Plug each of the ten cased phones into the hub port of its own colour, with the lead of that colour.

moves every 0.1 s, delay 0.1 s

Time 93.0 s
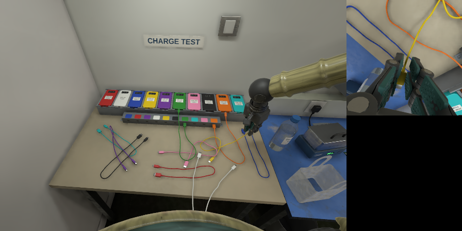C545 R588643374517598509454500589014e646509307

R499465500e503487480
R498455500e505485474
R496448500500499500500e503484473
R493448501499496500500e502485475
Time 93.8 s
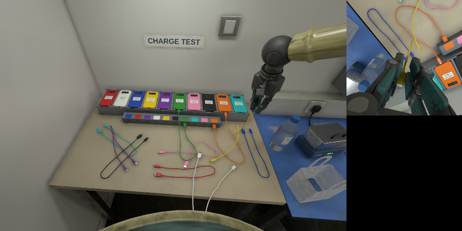C545 R584608374513599509439500580014e650501289

R485460502495474505500e533554502
R484460502494471504500e524548510
R483462502494471503500e513537516
R483463502493471503500e504525520
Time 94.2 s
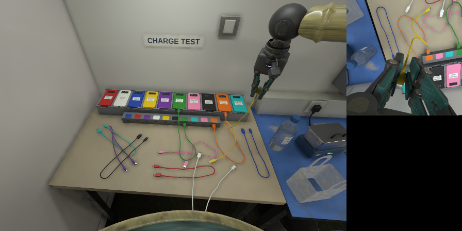C545 R578590375504600506413500550014e662521289

R483465501493471503500e498516521
R484467501493471502500e491500519
R483467502493470501500e484484517
R481466502493470500500e480476516
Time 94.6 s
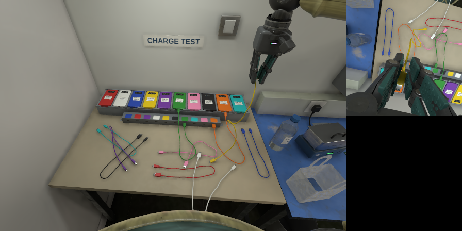C545 R571575375500600497400500508014e662527297

R480466501493471499500e478475517
R481466501493472499500e475472516
R482466501493471498500e472468513
R480463501494471497500
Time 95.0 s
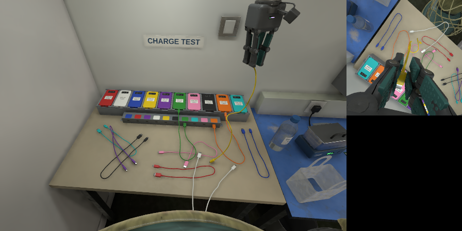C545 R564560376505599487407500464014e652516304

R477460501494471496500
R476457502494472496500
R475456503495474496500e466475514
R475456502497481497500e468477512
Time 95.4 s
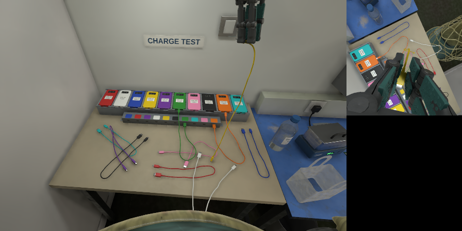C545 R554542377517597483430500428014e638502310

R477458502498488498500
R482466501500494499500e474475498
R487477501500498499500e479476491
R494488500e488485493
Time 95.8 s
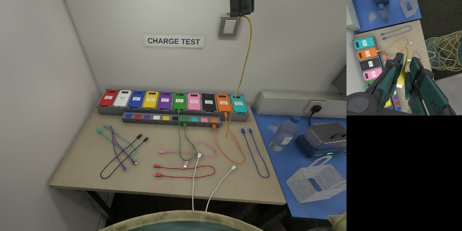C545 R545525378522596484443499418014e623489312

hold
hold
hold
hold
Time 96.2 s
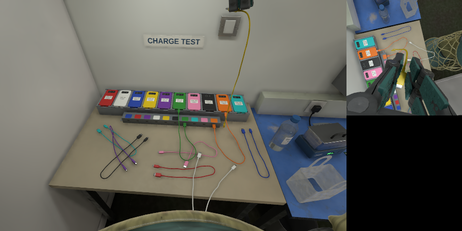C545 R544524378522596484443499418014e622488311

hold
hold
hold
hold
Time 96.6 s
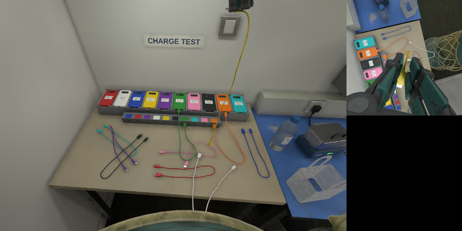C545 R544524378523596484443500418014e622488311

hold
hold
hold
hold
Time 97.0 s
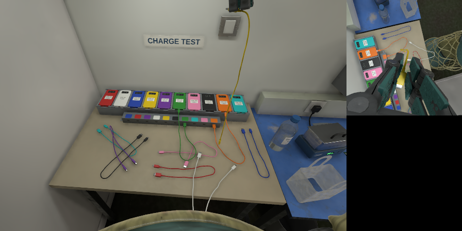C545 R544524378523596484443500418014e622488311

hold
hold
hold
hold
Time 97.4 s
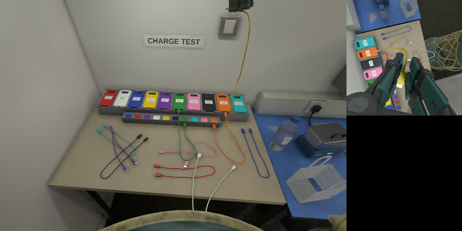C545 R544524378523596484443500418014e622488311

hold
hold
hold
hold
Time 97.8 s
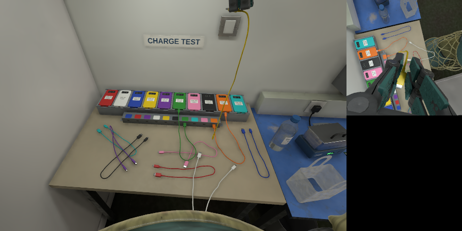C545 R544524378523596484443500418014e622488311

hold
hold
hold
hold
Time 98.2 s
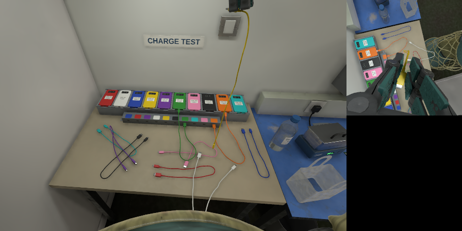C545 R544524378523596484443500418014e622488311

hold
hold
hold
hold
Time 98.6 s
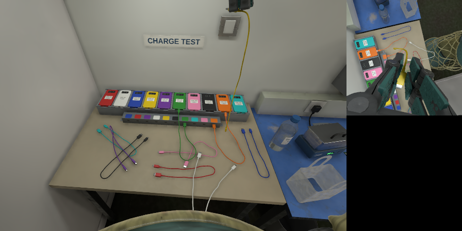C545 R544524378523596484443500418014e622488311

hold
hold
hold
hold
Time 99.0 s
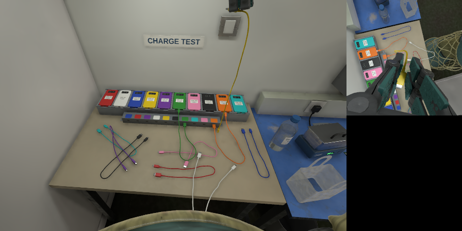C545 R544524378523596484443500418014e622488311

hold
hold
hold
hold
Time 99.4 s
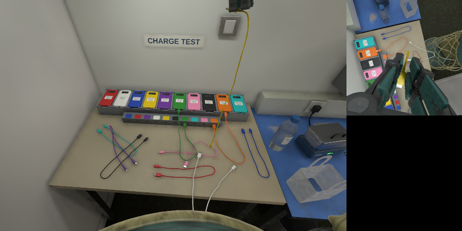C545 R544524378523596484443500418014e622488311

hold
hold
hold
R494499499501514500500
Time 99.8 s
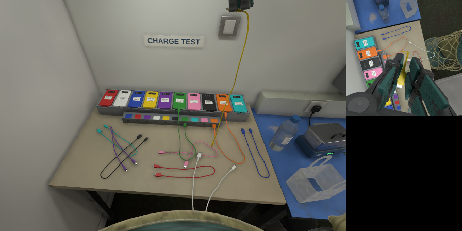C545 R544524378523596484443500418014e622488311

R489499498501528500500
R482499497500533500500e487488496
R477500496500533500500e485488497
R474500496500532500500e484486495
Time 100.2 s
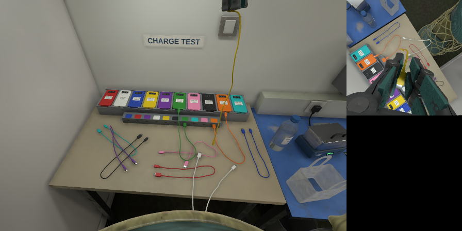C545 R539524377515596477416500446014e618484310

R472499496500532500500e483485494
R468499495501533500500e482484493
R462500495501533500500e479483491
R456500494500533500500e474481491
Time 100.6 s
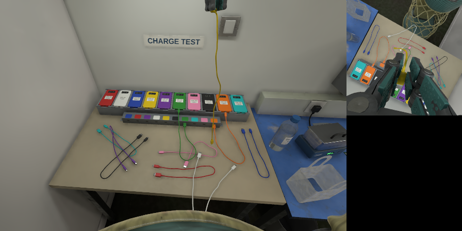C545 R526524375502596473400500493014e611477307

R450500493500533501500e471480490
R447499493501533501500e468479488
R446499492501533500500e466480486
R446499492501533500500e463480485
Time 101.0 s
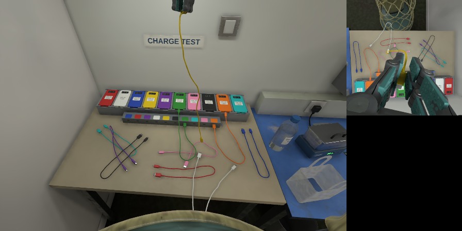C545 R504524373489596475409501542014e597468303

R445499493501530501500
R445500493501520501500
R445500493501508501500e461491500
R446500493e463496507
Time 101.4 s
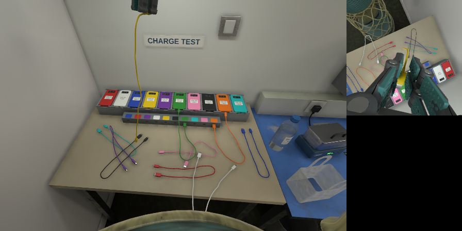C545 R477524369481596481431500572014e575460298

R446500493500500501500e462498508
R446500492e460499507
R446500491e459501507
R446500492e460502506
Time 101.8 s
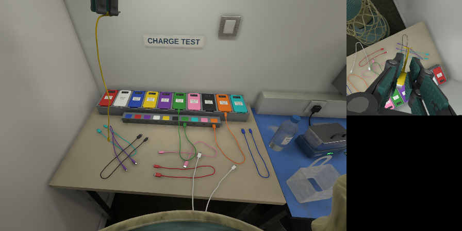C545 R454524366481596481431500572014e558459301

R449502493e460504506
R454510495e464505507
R459521496e468507509
R464535498e472509512
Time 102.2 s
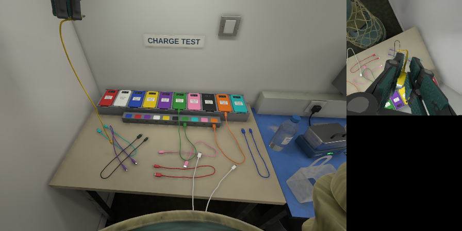C545 R434528364481596481431501572014e541461304

R469547500e474511514
R474554501e476512516
R480555503e479513517
R493553506e489513517
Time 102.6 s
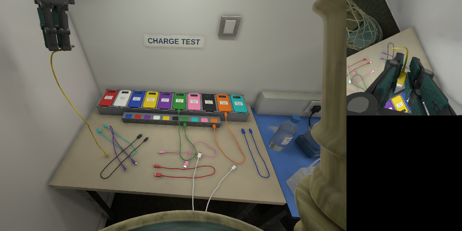C545 R422550364480596480431501572014e530467311

R507551510e499512517
R523546513e510509517
R533541515e518507516
R538537516e521506516
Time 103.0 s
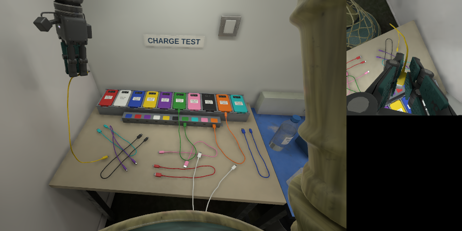C545 R429571370480596481431500572014e533471318

R539536516e522507516
R539536516
R540536517500499499500
R540535517500497499500
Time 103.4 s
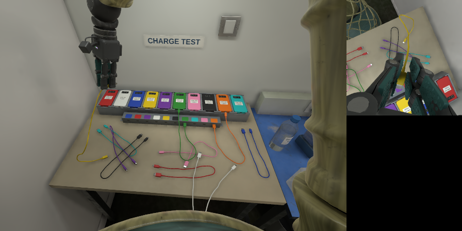C545 R444585376480596481431500572014e541473324

R539535516500493500500e523515520
R538537516500489500500e524519524
R537538516500485499500e522522525
R535541514500481499500e519525527
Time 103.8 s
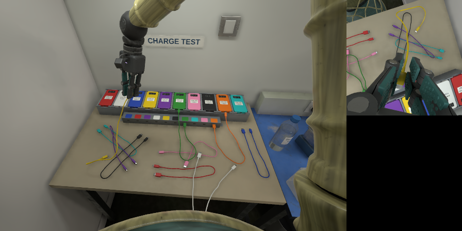C545 R463603384483596477420500560014e553483336

R532543512500478499500e516528527
R530545512501476500500
R528546511501475500500
R526547510500477499500
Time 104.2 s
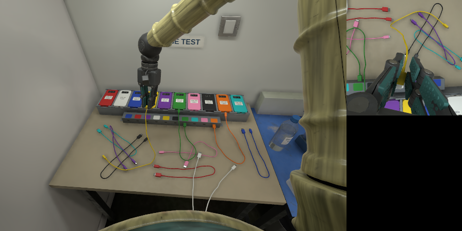C545 R477623389492596473404499528014e559496348

R525548509500481499500e505532523
R523550509500488500500e506531521
R520550508501494500500e503530519
R514550507
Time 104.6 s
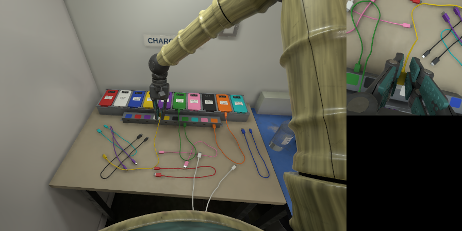C545 R486642393497596472400500509014e561507355

R509548505
R505538503
R501526502
R500513503
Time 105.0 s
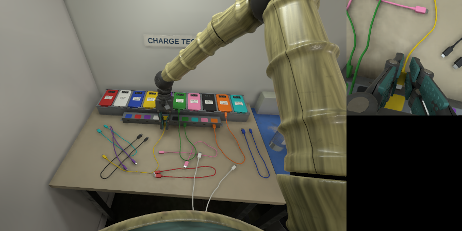C545 R490661395498596472400500508014e559518362

R500503504500500500500
hold
hold
hold
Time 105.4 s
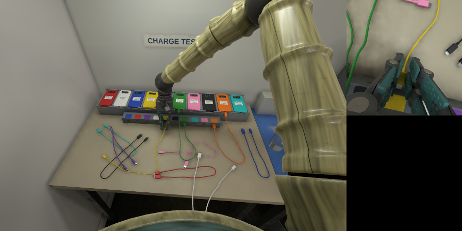C545 R490663397498596472400500508014e558521363

R500500501
R500501502
R500501503
R500500503
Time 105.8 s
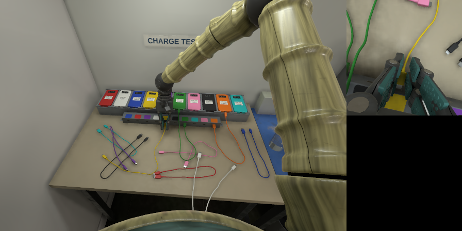C545 R490663397498596472400500508014e558521363

R500499504
R500499506
R500499508
R500499510
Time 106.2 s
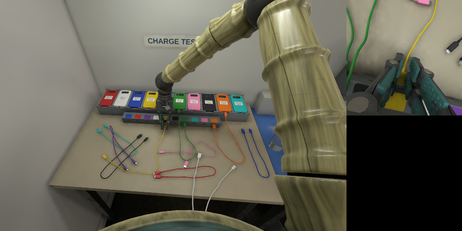C545 R490663398498596471400500508014e558523364

hold
hold
hold
R501500515e503503501
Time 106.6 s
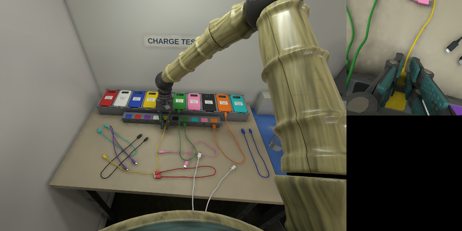C545 R490663399498595470400500508014e558523365

R502500520
R502500521
R501501518
R500501509
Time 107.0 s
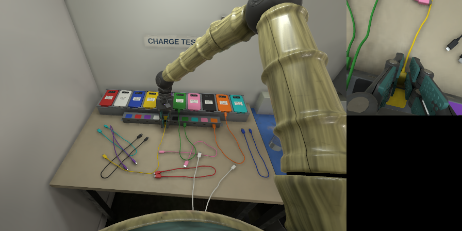C545 R490663401498595469400500508014e559526366

R500501502505500500512
R500500501
hold
hold
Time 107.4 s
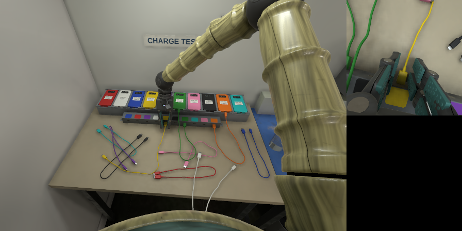C545 R490663400498596472400500508027e558523364

hold
hold
R500492500
R500482500
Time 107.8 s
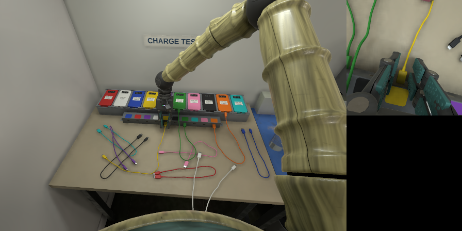C545 R490663400498596473400500508027e558523364

R499469499500501500500
R497460498500502500533e509477488
R487460494502507500500e502473485
R475468489504512499500e488471484
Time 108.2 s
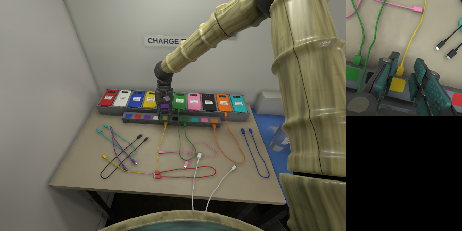C545 R489648400497596473401500511038e561515360

R463484483505516499500e471475486
R456499480505518499500e459481487
R456511479505519498500e450487488
R458516480505519498500e447491488
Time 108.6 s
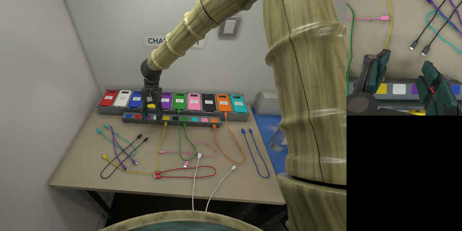C545 R473644392493598482406500535060e550504354

R462522482505517498500e448498490
R468525485504514499500e452503492
R477521489502509499500e465506495
R485514492501504500500
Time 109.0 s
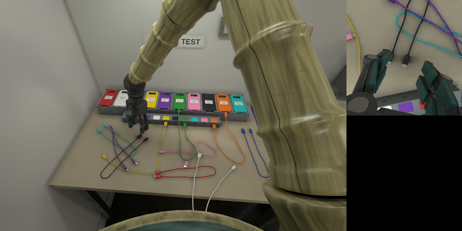C545 R457654384493599489418501557060e524504349

R493508496
R498502498
hold
hold
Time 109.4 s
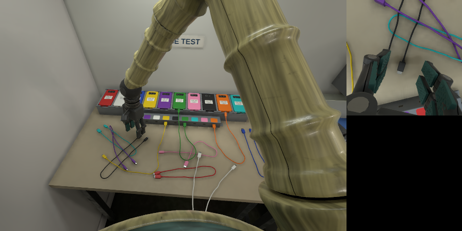C545 R454656383493599490418500558060e521505349

R500506499500500500465
R500513498
R499518498
R499520498
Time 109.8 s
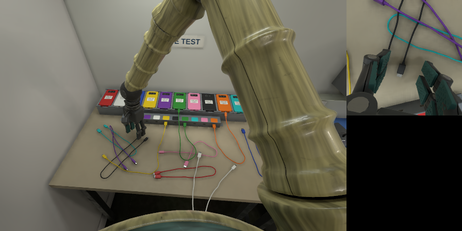C545 R454660383493599490418500558060e520506350

R500519498
R500515499
R500511499
R500508499
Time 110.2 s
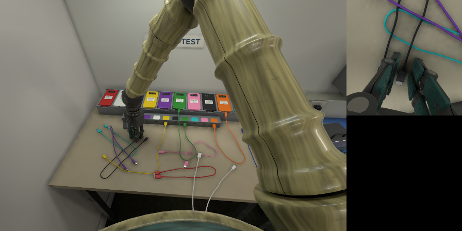C545 R454668382493599490418500558025e516512352

hold
hold
hold
R500501500500500500490
R500501500500500500490
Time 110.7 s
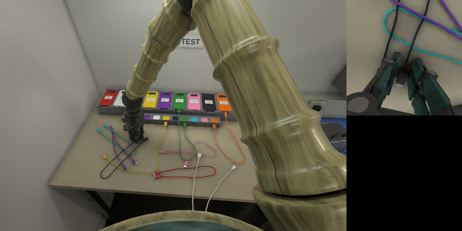C545 R454669382493599490418500558025e516512352

R500501500500500500490
R500500500500500500492
R500500500500500500492
R500500500500500500492
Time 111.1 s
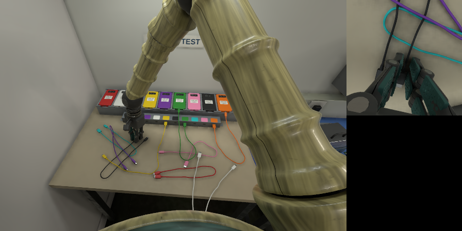C545 R454669382493599490418500558015e515512352

hold
hold
R503492503
R506482507
R513471514e524485499
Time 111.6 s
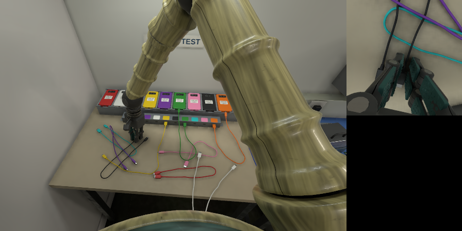C545 R455668382493599490418500558014e516511352

R520465519e532482499
R524461524e535481497
R526461525e534483496
R527460526499501499500e534484495
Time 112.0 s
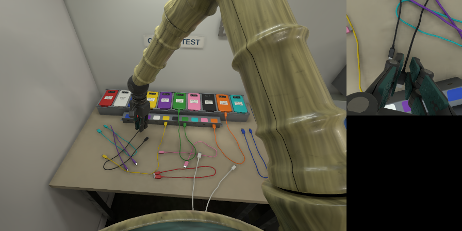C545 R464651392492599490418499558014e532502350

R527461525
R525459524500501500500
R522456521500501500500
R518452515e526482488
